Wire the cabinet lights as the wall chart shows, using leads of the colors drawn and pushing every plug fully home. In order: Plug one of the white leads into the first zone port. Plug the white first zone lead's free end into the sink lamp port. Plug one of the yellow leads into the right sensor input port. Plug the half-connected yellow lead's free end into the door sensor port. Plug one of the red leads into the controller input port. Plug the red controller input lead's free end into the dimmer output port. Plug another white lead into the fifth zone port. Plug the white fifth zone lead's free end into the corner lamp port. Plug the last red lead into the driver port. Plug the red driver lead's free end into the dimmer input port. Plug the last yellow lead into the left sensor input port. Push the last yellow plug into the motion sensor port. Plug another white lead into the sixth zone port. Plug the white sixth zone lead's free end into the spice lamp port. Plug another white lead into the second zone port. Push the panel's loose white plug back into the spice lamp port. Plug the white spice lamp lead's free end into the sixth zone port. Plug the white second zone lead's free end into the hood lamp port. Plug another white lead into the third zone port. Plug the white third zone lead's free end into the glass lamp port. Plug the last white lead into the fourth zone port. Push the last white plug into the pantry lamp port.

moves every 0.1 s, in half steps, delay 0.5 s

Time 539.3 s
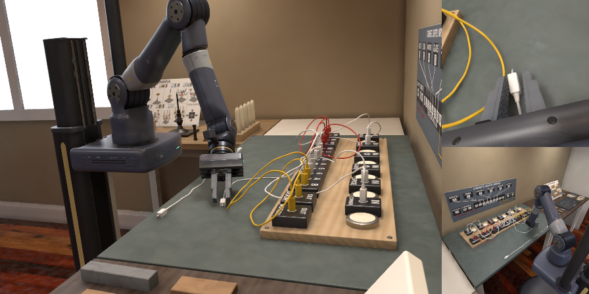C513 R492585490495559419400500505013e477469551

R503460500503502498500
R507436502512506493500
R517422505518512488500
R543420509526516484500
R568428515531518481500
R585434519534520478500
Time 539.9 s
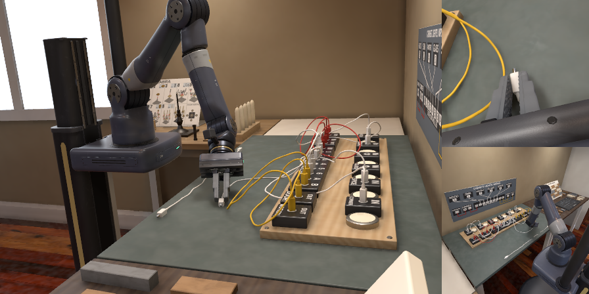C513 R492582490495559419400500506012e475466553

R590440523537522476500
R594442525541522475500
R594444525543522473500
R597454525543522473500
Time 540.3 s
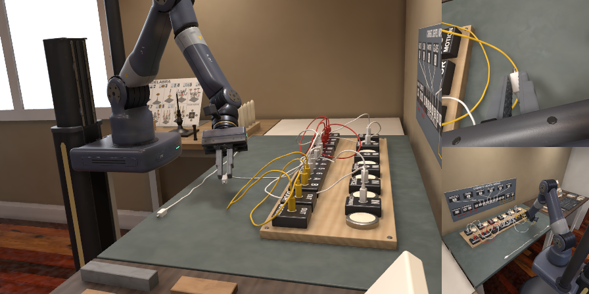C513 R499566492495571430402508516012e465453561

R598466527543522473500
R600478525543524473500
R601490524541524475500
R602500526541524475500
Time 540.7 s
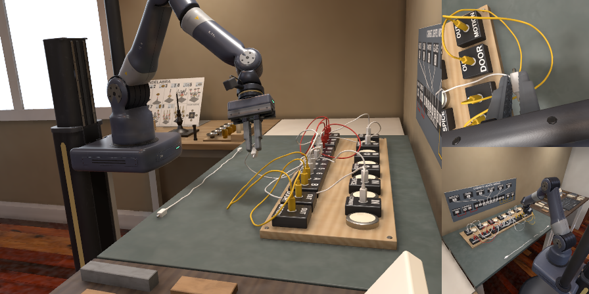C513 R522551497501590457409519538012e464451563

R605504529542524472500
R608506526542524472500
R611508527543524473500
R605528529541524475500
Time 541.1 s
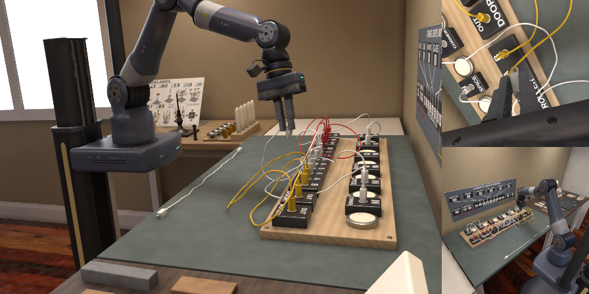C513 R541545502512598482420521556012e471459558

R595554529540524476500
R571576525535522480500
R542586517527516483500
R521580514517510489500
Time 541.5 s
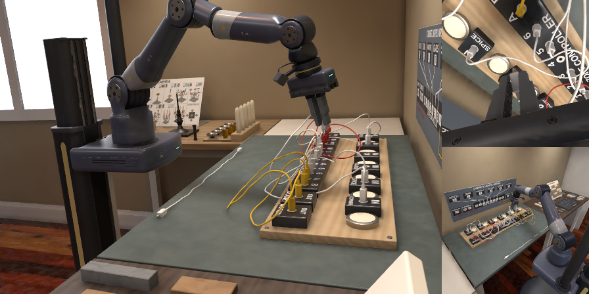C513 R568546509533594511436513576012e481475551

R510564510507506497500
R506544508
R502526503
R500512503
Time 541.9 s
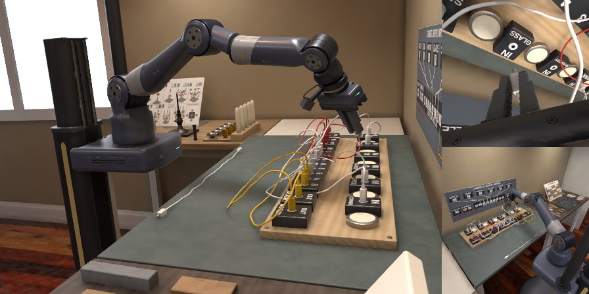C513 R584557514547584526448503585012e488492546

hold
hold
hold
R497500500
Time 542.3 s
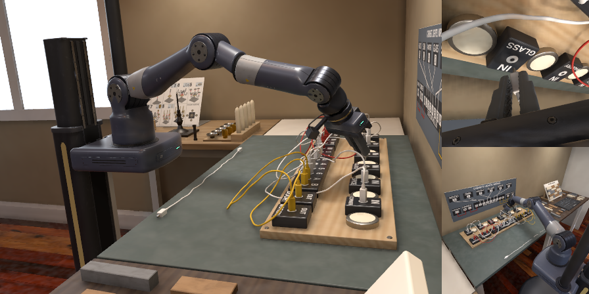C513 R587569516551581529451500587012e490498545

R499504498
R500508500
R498510501
R498510501
R497510500
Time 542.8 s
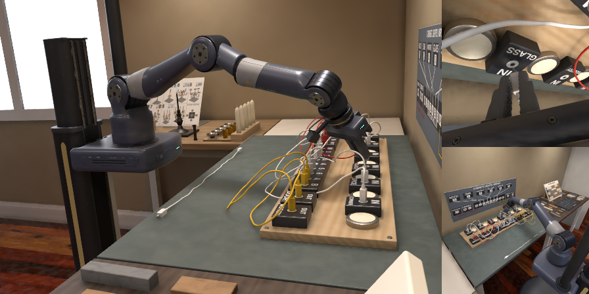C513 R587570516551581529451500587012e490498545

R497512500
R497516500
R497518500
R497522500
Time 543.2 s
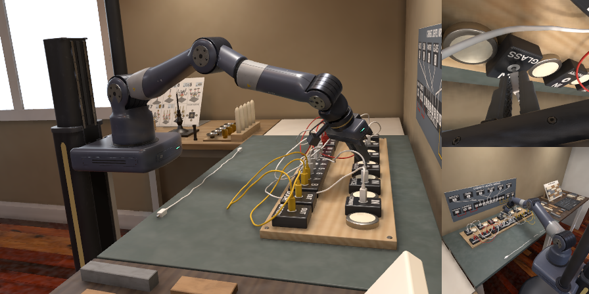C513 R587572516551581529451500587012e491499545

R497526500
R498528501
hold
R498516501
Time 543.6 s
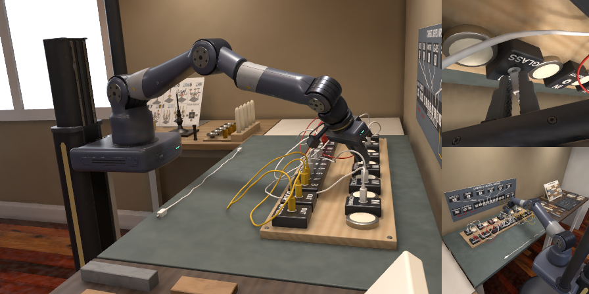C513 R587573516552580530451500587012e491500545

R497510500
R497506500
R497504500
hold
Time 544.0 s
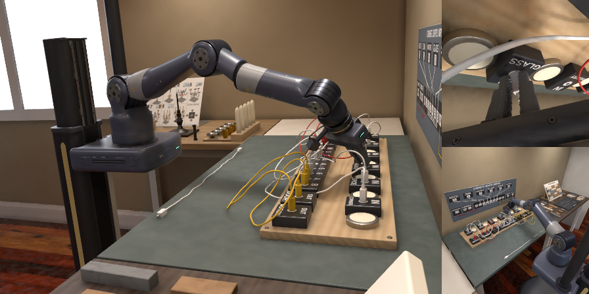C513 R587574516552580530451500587012e491501544

R497504500498500501500
hold
R498498501500500500500
hold
hold
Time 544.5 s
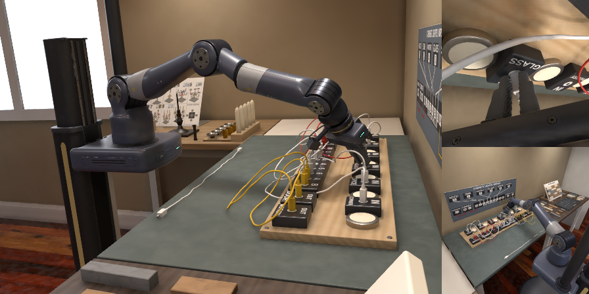C513 R587574516552580529451500587012e491501545

hold
hold
R497498500500500500510
R497498500500500500509
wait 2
R494492499
R485480494498500501500
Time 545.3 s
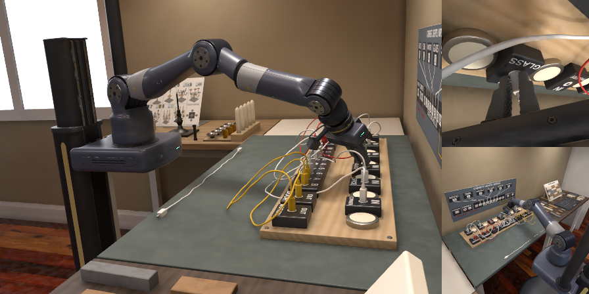C513 R587574516551580529451500587016e491500545

R473460486
R460434478
R453414479500506503500
R448394483496520508500
R443402509494534515500
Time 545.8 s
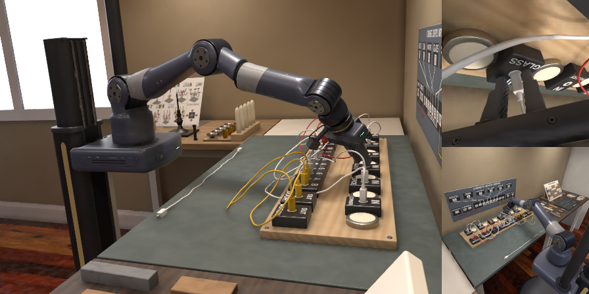C513 R586573516551581529451500587021e490498544

R436432548492544522500
R436470577493550526500
R438488586496552527500
R441496586498550527500
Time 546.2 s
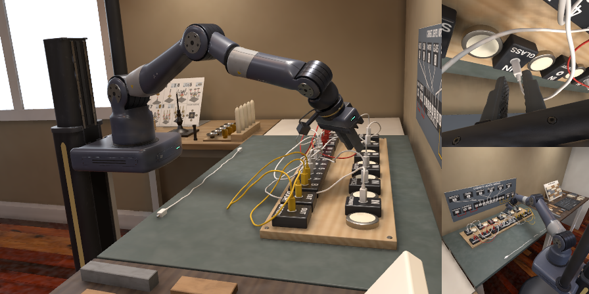C513 R576555511551583525457500590021e483482546

R444500581500550528500
R446502579502550529500
R447502578505550529500
R449504574510550528500
